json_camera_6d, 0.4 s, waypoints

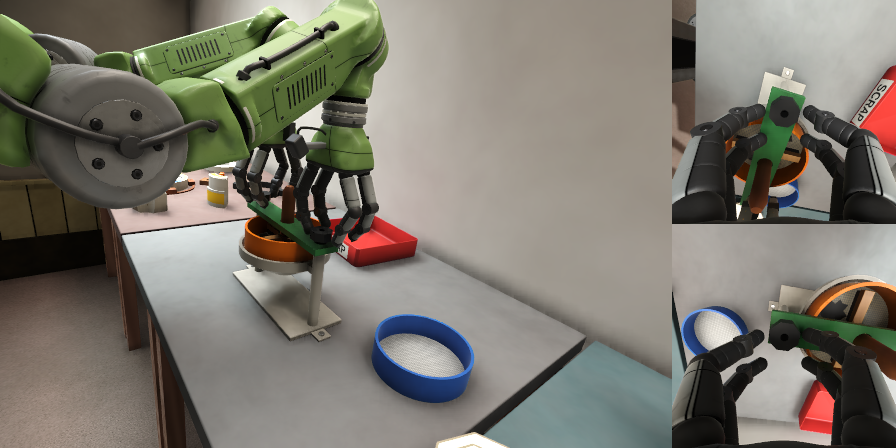R -7 6 529, -11 93 34, -73 -31 61, 40, tips 18 -28 146, 18 28 147, -18 28 147, -18 -28 147. L -122 -52 649, -11 93 34, 60 -21 77, 40, tips 18 28 147, 18 -28 146, -18 -27 146, -18 27 146. Base. Camera 355, 11 -93 -34
{"right": {"position": [-0.007, 0.006, 0.529], "rotation": [-0.673, 0.182, -0.717, -0.731, -0.308, 0.609], "gripper": 0.040, "thumb": [0.018, -0.028, 0.146], "index": [0.018, 0.028, 0.147], "middle": [-0.018, 0.028, 0.147], "ring": [-0.018, -0.028, 0.147]}, "left": {"position": [-0.122, -0.052, 0.649], "rotation": [-0.790, -0.290, 0.541, 0.604, -0.214, 0.767], "gripper": 0.040, "thumb": [0.018, 0.028, 0.147], "index": [0.018, -0.028, 0.146], "middle": [-0.018, -0.027, 0.146], "ring": [-0.018, 0.027, 0.146]}, "base": [0.000, 0.000, 0.000]}

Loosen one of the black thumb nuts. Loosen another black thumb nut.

{"right": {"position": [-0.001, 0.012, 0.516], "rotation": [-0.994, -0.112, -0.003, 0.036, -0.343, 0.939], "gripper": 0.040, "thumb": [0.018, -0.029, 0.147], "index": [0.018, 0.028, 0.147], "middle": [-0.018, 0.028, 0.147], "ring": [-0.018, -0.028, 0.147]}, "left": {"position": [-0.135, -0.051, 0.642], "rotation": [-0.055, -0.350, 0.935, 0.993, 0.081, 0.089], "gripper": 0.040, "thumb": [0.018, 0.028, 0.146], "index": [0.018, -0.028, 0.146], "middle": [-0.018, -0.028, 0.146], "ring": [-0.018, 0.028, 0.146]}, "base": [0.000, 0.000, 0.000]}
